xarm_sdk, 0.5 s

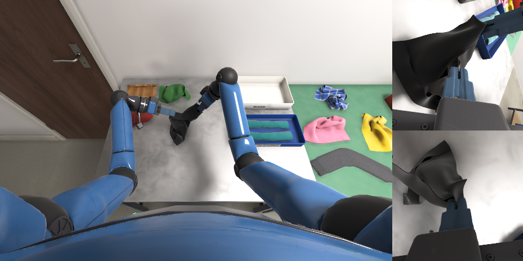R 592 -25 131, 10 38 -92, 77 -61 -17, 2. L 565 110 129, 10 -84 -54, -58 -49 65, 2. Base. Head 0 60. Camera 97 0 785, 50 0 -87, 0 -100 0
right.set_servo_cartesian([592.0, -25.4, 131.1, -169.6, -20.9, 47.7])
right.set_gripper_position(22)
left.set_servo_cartesian([565.2, 110.2, 128.7, 129.4, -32.1, -17.0])
left.set_gripper_position(17)
base.move(0.0, 0.0, 0.0)
head.move(-0.1, 60.2)

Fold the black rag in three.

right.set_servo_cartesian([593.1, -25.7, 152.0, -158.5, -21.5, 28.4])
right.set_gripper_position(0)
left.set_servo_cartesian([572.5, 120.9, 149.0, 135.6, -39.9, -25.4])
left.set_gripper_position(10)
